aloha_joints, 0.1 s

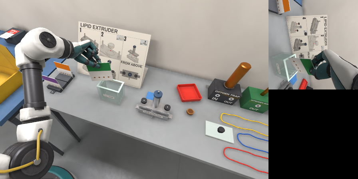R joints 20 35 106 3 -85 -17, 492 -509 247, -1 -66 -75, 100 5 -5, 0, tips 15 41 124, 24 54 125, 6 53 125, -10 43 56, -21 42 51. Torso joints 392. Base. Camera 42 -643 637, 63 -4 -78, -3 -100 2
[0.352, 0.618, 1.847, 0.054, -1.486, -0.294, 0.00, 0.015, 0.041, 0.124, 0.024, 0.054, 0.125, 0.006, 0.053, 0.125, -0.010, 0.043, 0.056, -0.021, 0.042, 0.051, 0.392, 0.000, 0.000, 0.000]

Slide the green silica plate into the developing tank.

[0.384, 0.571, 1.769, -0.105, -1.501, -0.199, 0.00, 0.016, 0.051, 0.121, 0.023, 0.049, 0.123, 0.006, 0.048, 0.122, -0.010, 0.042, 0.056, -0.021, 0.041, 0.052, 0.392, 0.000, 0.000, 0.000]
